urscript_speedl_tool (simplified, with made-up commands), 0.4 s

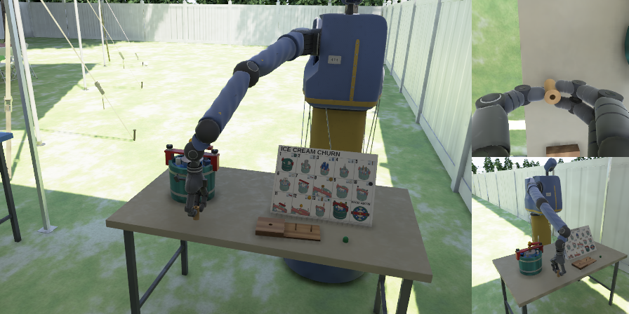R -148 760 1410, 0 100 4, 29 -4 96, 13, tips 0 -19 158, 15 17 160, -15 16 160. Base. Camera 822, 0 35 94, 100 -1 0

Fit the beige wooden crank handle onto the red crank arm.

speedl(in_tool([0.006, 0.070, -0.225, 0.00, 0.00, 0.00]), a=5)
rq_move(255)
set_thumb([0.000, 0.000, 0.000])
set_index([0.000, 0.000, 0.000])
set_middle([0.000, 0.000, 0.000])
set_base([0.000, 0.000, 0.000])
